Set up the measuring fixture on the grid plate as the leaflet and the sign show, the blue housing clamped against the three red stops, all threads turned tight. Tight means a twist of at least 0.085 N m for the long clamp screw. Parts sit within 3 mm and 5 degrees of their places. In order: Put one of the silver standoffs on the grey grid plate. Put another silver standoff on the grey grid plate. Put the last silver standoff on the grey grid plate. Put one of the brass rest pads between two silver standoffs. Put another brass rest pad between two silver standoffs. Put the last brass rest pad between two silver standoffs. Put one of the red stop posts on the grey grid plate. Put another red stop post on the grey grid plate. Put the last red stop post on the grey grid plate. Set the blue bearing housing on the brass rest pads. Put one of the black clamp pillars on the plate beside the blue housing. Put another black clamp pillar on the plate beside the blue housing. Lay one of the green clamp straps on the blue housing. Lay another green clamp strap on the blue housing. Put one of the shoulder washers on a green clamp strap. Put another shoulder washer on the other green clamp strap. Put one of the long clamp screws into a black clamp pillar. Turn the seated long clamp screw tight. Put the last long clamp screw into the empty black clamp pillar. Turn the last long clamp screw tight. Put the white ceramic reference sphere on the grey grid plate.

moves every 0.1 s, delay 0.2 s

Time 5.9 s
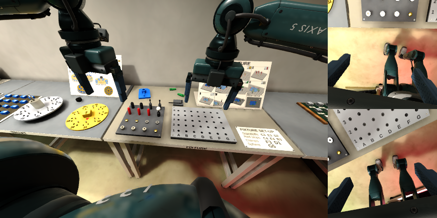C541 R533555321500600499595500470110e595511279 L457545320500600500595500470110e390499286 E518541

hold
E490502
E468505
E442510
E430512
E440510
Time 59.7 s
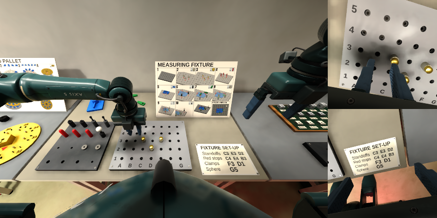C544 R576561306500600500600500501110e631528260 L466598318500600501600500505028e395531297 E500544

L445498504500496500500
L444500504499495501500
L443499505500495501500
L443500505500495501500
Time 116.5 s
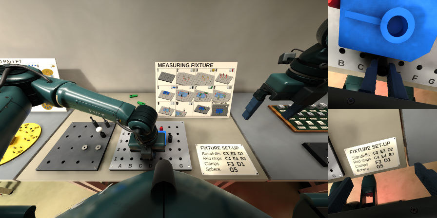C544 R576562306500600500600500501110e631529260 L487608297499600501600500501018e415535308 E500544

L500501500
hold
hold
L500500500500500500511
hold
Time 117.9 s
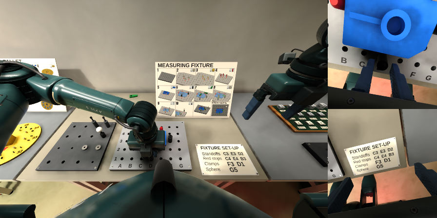C544 R576562306500600500600500501110e631529260 L487603298500600501600500501029e414532307 E500544

L481486548505497500500
L479492551506497500540e484493490
L479496552507496501540
L479497552507496501540
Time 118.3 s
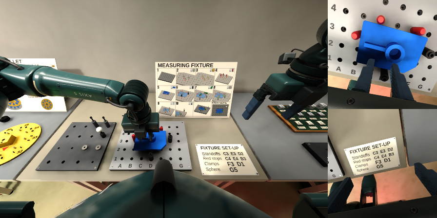C544 R576562306500600500600500501110e631529260 L480594314500600508600500505029e405527303 E500544

L479498552506497500535
L479500553506497500500
L479500552506496501500
L479500552506496501500
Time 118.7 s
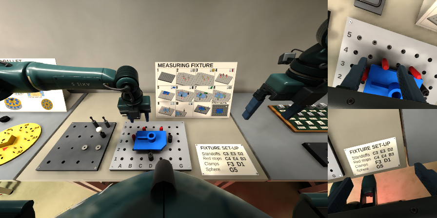C544 R576562306500600500600500501110e631529260 L471593333498599515600500510059e402528301 E500544

L479500552507496501500
L479500552507497501500
L479500553507497501500e510500506
L480501553506497501500e513501507
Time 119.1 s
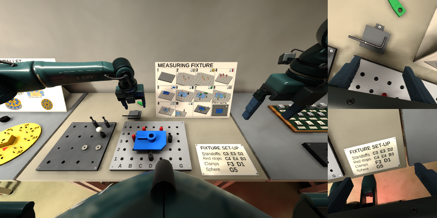C544 R576562306500600500600500501110e631529260 L462593355496597523599500515076e402529301 E500544

L480504552506496501500
L480508550506496501500
L481514547506497501500
L484520543505498501500
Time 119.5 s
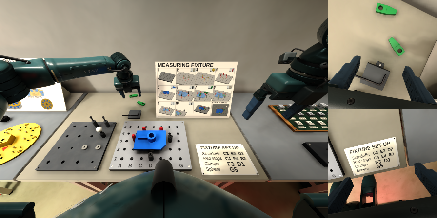C544 R576561306500600500600500501110e631529260 L453593377493595531598500520076e407530304 E500544

L488528535
L491533526
L495531515
L499525507
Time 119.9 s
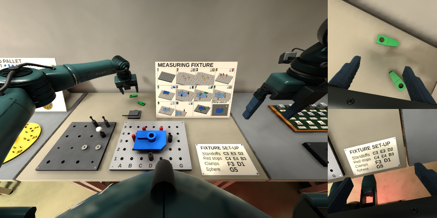C544 R576561306500600500600500501110e631529260 L445601395491593536597501523076e417538309 E500544

L502514502
L501506500
hold
hold
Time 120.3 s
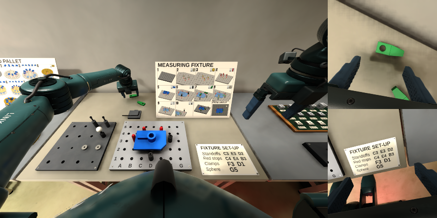C544 R576561306500600500600500501110e631529260 L443611399491593536597501523076e423545310 E500544

hold
B508498500
B520496500
B528495500
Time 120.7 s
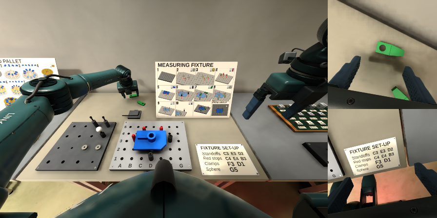C544 R576561306500600500600500501110e631529260 L444611399491593537597501523076e423545310 E500544

B523496500
hold
hold
hold
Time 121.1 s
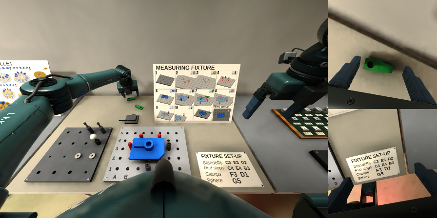C544 R576561306500600500600500501110e630529258 L443612399491593536597501523076e422545309 E500544

hold
hold
hold
hold
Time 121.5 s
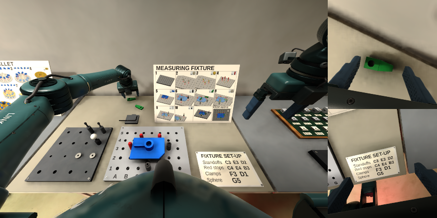C544 R576561306500600500600500501110e631529260 L444611399491593537597501523076e423545310 E500544

hold
L498506500500502500500
L496511500500504500500
L497514500
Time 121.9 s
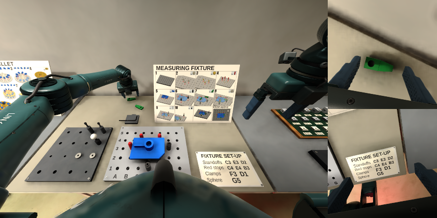C544 R576561306500600500600500501110e631529260 L444611399491593537597501523076e423545310 E500544

L499513500500501500460
L500508500500501500460
L500502500500501500460
L500500500500500500460
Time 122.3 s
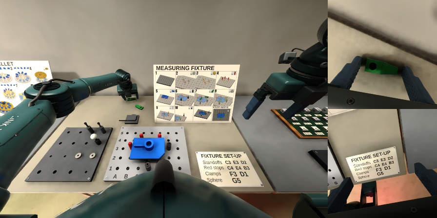C544 R576561306500600500600500501110e631529260 L442617399492593537598501519068e423548310 E500544

L500500500500500500460
L500500500500500500490
L500498500500499500490
L500491500500496500490
L500481499500492500500
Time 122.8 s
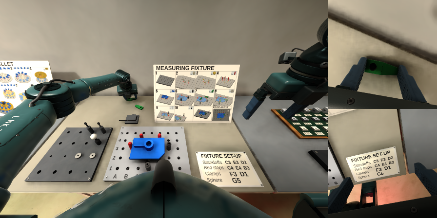C544 R576561306500600500600500501110e631529260 L442617399492593537598501519055e423548310 E500544

L499467497500482500500
L498456493499471500500
L501451485499464500500
L504453474499462500500
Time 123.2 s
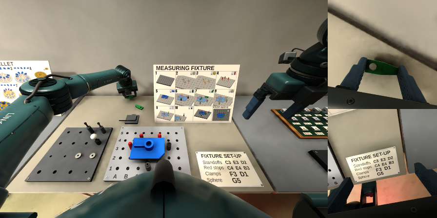C544 R576561306500600500600500501110e631529260 L442609399487593536595500532055e422543310 E500544

L507462461499461500500
L509473451499460500500
L511485445499460501500
L512493442499460500500
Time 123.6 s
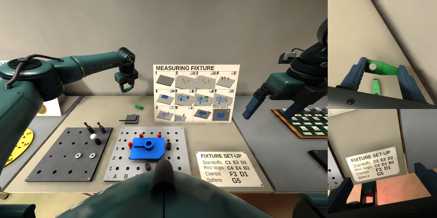C544 R576561306500600500600500501110e631529260 L444590388472593524564500577055e422531310 E500544

L514498441499461500500
L516500441498461500500
L520501441498460500500e496497498
L522501443499460500500e497491497
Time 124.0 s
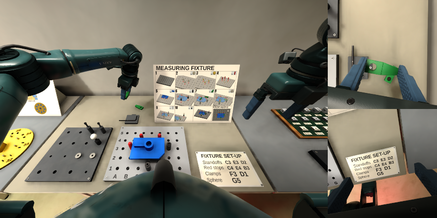C544 R576561306500600500600500501110e631529260 L449586365463593506513499599055e418527308 E500544

L526500444499460500500e499491498
L529500445499460499500e499495499
L534500448499460499500
L538501453499461499500
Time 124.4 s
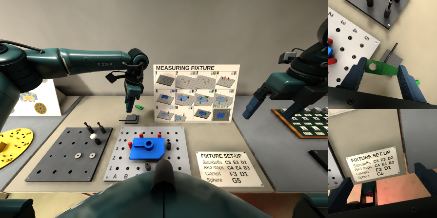C544 R576561306500600500600500501110e631529260 L458586342466593485457499590055e416524307 E500544

L544501458499461499500
L549501463499461500500
L552504468499460500500
L553510472499462499500
